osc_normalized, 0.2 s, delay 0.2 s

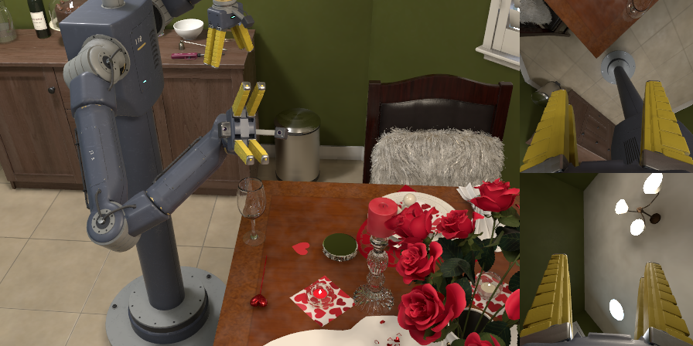R 559 -577 599, 44 -69 58, -13 59 80, 110. L 363 -40 478, 0 0 -100, -50 -86 0, 110. Camera 779 -1506 1167, -19 79 -58, 98 20 -5

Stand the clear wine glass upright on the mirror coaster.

[0.068, 0.231, -0.083, -0.611, 0.227, -0.188, -1.00, 0.000, 0.000, 0.000, 0.000, 0.000, 0.000, -1.00]
